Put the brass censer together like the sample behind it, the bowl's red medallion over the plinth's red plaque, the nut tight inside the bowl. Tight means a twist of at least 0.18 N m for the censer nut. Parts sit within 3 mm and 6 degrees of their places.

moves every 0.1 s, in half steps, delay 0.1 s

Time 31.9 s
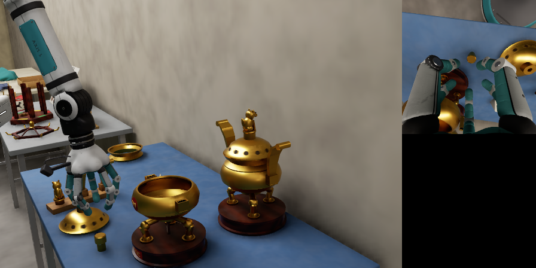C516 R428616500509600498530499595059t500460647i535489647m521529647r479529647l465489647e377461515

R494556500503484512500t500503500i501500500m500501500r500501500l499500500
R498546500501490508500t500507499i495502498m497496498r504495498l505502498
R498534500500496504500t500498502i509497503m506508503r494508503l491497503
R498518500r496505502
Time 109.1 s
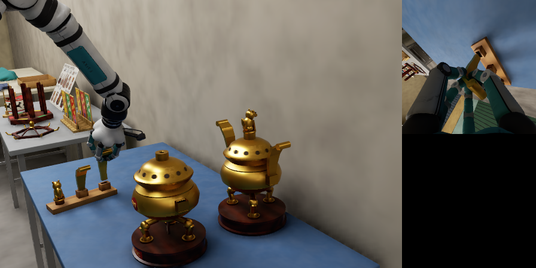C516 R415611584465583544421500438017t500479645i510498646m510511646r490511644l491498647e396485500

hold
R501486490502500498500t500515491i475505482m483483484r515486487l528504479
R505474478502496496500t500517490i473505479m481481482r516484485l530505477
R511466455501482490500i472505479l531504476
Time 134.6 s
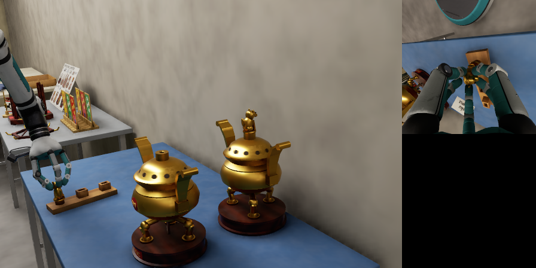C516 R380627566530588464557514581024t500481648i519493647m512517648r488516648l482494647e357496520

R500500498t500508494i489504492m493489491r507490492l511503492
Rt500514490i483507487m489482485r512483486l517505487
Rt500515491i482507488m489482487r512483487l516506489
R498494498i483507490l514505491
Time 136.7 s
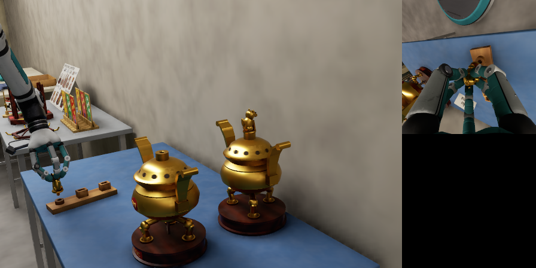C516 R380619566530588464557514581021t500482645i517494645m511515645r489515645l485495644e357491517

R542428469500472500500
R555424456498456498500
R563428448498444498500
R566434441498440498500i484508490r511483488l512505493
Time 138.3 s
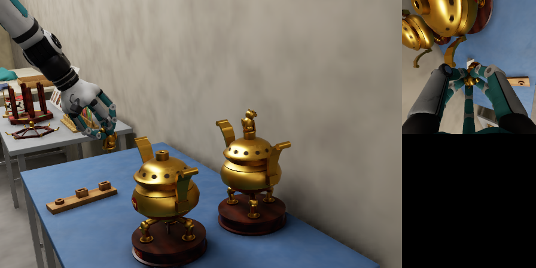C516 R437573520543587524431515570021t500482645i517494645m511515645r489515645l484495644e363444451

R566464437
R570466439
R576468439
R580476440
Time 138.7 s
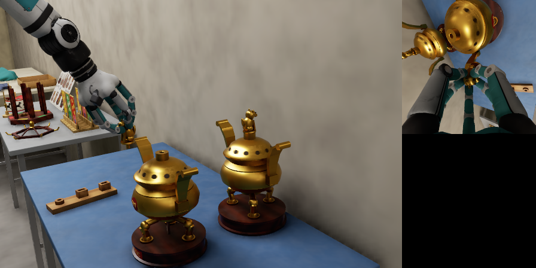C516 R450567508543587524431515571021t500482645i517494645m511515645r489515645l484495644e363444447

R581482446t500515491l511505493
R566492462
R545504477
R521504489
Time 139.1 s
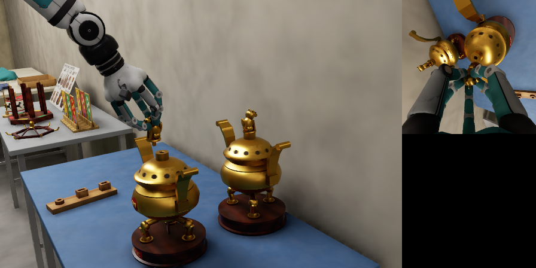C516 R469564497543587524431515571021t500482645i517494645m511515645r489515645l484495644e371445448

hold
hold
R496498498
hold
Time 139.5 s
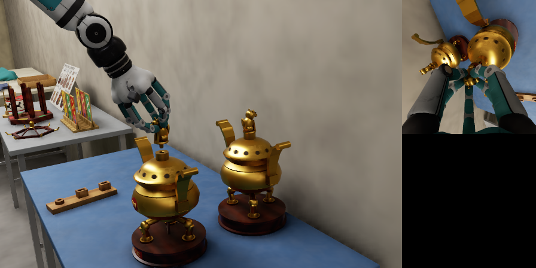C516 R470565496543587524431515570021t500482645i517494645m511515645r489515645l484495644e371446448

R498500498
R498504498502502500500
R496508498504502500500
R496508498i485508491l511505494
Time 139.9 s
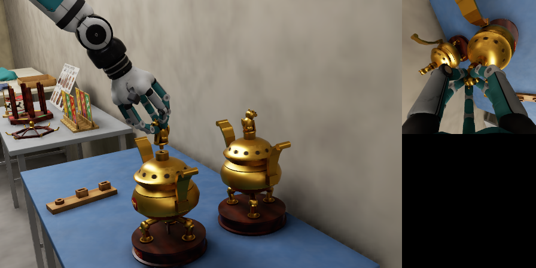C516 R470566497544587524431515571021t500482645i517494645m511515645r489515645l484495644e373446449

R498506496
R498506496
R498508496
R498508498
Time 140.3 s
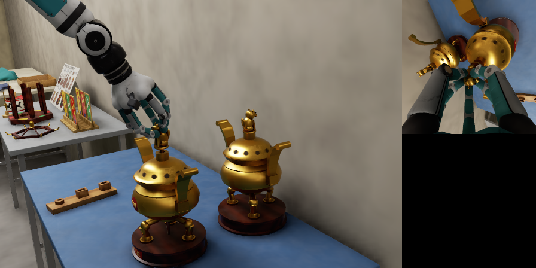C516 R470568497544586525431514571021t500482645i517494645m511515645r489515645l484495645e374446449

R498508498
R498508498
R498504496
R496500496
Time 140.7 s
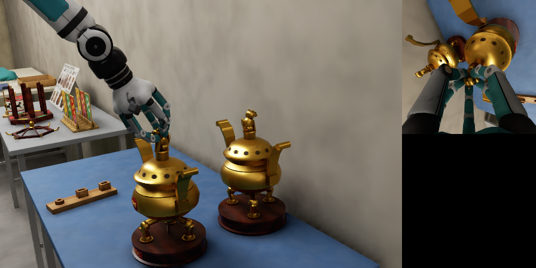C516 R470571497544587525431514571021t500482645i517494645m511515645r489515645l484495645e375447450

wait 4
Ri486509491l510505494
R498500498t500510494i491506494m493488492r508488492l507503496
Rt500502499i498501499m498497498r502497498l502501499
R500498498t500499500i501500500m500501500r500501500l499500500
hold
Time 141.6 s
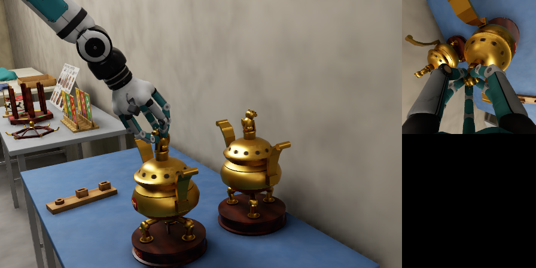C516 R470571497544586525431514571024t500480645i518494645m511517646r488517646l483495645e375447450

R498498498t500499500i501500500m501500500r499500500l499500500
Rr499500500
Rt500496500i503499500m502502500r498502500l496499500
Rt500491500i509498500m505507500r495507500l491497500
R498496498t500487500i513496501m508510500r493510500l488496501
Rt500487501i514496502m508511501r492511501l486495502
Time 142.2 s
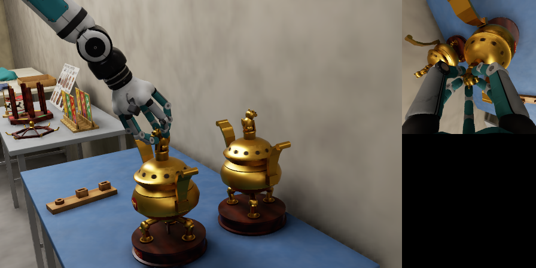C516 R470571497544586525431514571040t500471646i526491645m516522646r484522646l475492645e375447450

R496492496t500491501i510497501m506508501r494509501l489496501
R489482493
R479466485
R464444478m501501500
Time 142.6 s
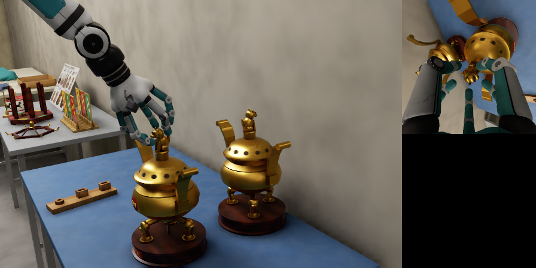C516 R468567496544586525431514571059t500463647i535489646m521530647r478530647l465489646e371445448

R452428473m501501500
R446422470
R450428471
R464446478
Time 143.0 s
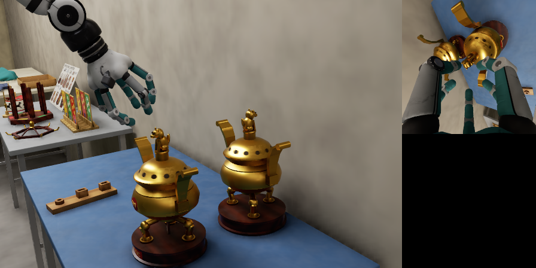C516 R459553491544586525431515571060t500462647i536488646m522531647r478531647l464488646e356443441

R479468487
R491486493
hold
hold
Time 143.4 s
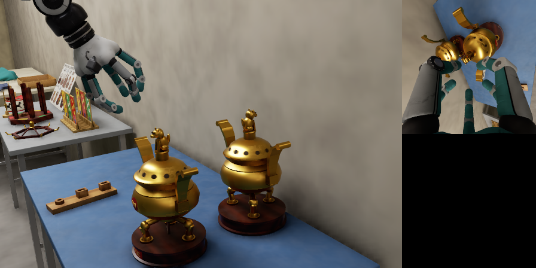C516 R455547488544586525431514571060t500462647i536488646m522531647r478531647l464488646e346443436

hold
R500498498
hold
hold
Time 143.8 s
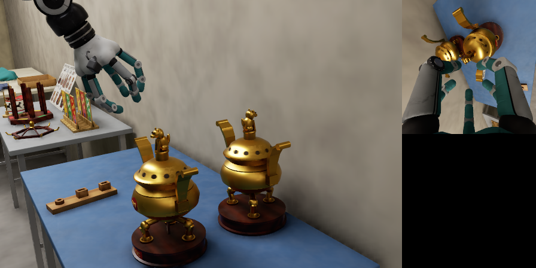C516 R455547488544586525431514571060t500462647i536488646m522531647r478531647l464488646e346443436

hold
hold
hold
hold
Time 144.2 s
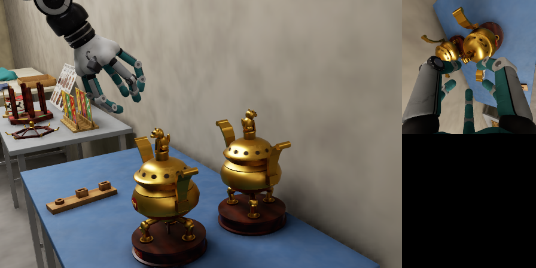C516 R455547488544586525431514571060t500462647i536488646m522531647r478531647l464488646e346443436

done
